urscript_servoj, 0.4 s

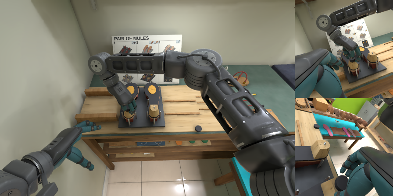R joints 96 35 -103 70 118 -112 -140, 531 -259 1019, 4 -4 -100, -100 5 -4, 43, tips 15 17 125, 24 75 126, 6 75 125, -10 41 62. L joints 36 7 -28 120 50 -93 20, 437 -51 1107, -14 -39 -91, -70 69 -18, 96, tips 15 12 123, 21 -106 124, 4 -106 125, -13 -107 122. Torso joints 361. Head -46 50. Camera 213 -56 1521, 44 -46 -77, -72 -69 0
servoj([1.6722, 0.6166, -1.7906, 1.2235, 2.0558, -1.9479, -2.4409]) # right
rq_move(141) # right
set_thumb([0.015, 0.017, 0.125]) # right
set_index([0.024, 0.075, 0.126]) # right
set_middle([0.006, 0.075, 0.125]) # right
set_ring([-0.010, 0.041, 0.062]) # right
servoj([0.6305, 0.1241, -0.4925, 2.0975, 0.8727, -1.6249, 0.3430]) # left
rq_move(0) # left
set_thumb([0.015, 0.012, 0.123]) # left
set_index([0.021, -0.106, 0.124]) # left
set_middle([0.004, -0.106, 0.125]) # left
set_ring([-0.013, -0.107, 0.122]) # left
set_torso([0.361])
set_head([-0.8100, 0.8771])

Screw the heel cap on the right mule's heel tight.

servoj([1.6521, 0.5823, -1.7827, 1.1386, 2.0876, -2.0052, -2.4811]) # right
rq_move(143) # right
set_thumb([0.015, 0.018, 0.125]) # right
set_index([0.024, 0.076, 0.126]) # right
set_middle([0.006, 0.076, 0.125]) # right
set_ring([-0.010, 0.041, 0.066]) # right
set_head([-0.8081, 0.8777])
